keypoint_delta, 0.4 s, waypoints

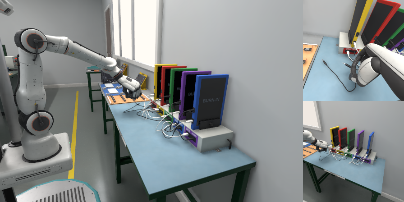R -120 358 1153, 3 96 28, 100 0 -9, 0, tips 24 55 155, 27 73 157, 9 64 89, -14 61 80, -32 60 72. Base. Camera 452, 1 30 95, 100 -2 0

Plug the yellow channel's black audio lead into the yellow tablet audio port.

R510478500519500501516500490t502513493i502488493m500500500r500500500l500500500 B500500500
